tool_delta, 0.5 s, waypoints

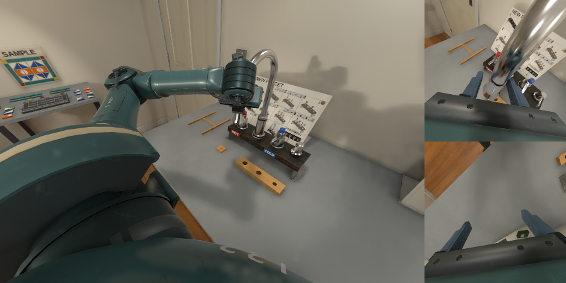R 494 141 -47, 0 100 1, -31 -1 95, 110. L 96 223 461, 20 61 76, 97 0 -25, 52. Base. Head 47 40. Camera 534, 0 64 76, 100 0 0

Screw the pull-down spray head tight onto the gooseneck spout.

R500500500 L498503499438498549500 B500500500 E499500
